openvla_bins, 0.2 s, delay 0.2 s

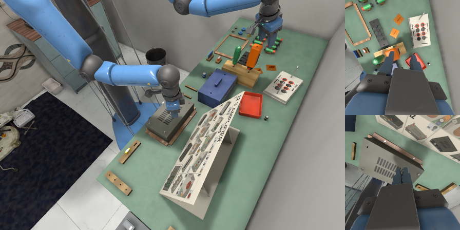R 9 -7 774, 10 53 84, 7 84 -54, 8. L 402 -319 769, 38 36 85, 39 77 -51, 45. Base. Camera 780, -9 -54 -83

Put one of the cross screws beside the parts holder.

107 157 116 128 128 128 0 130 132 123 130 142 153 104 128 128 128
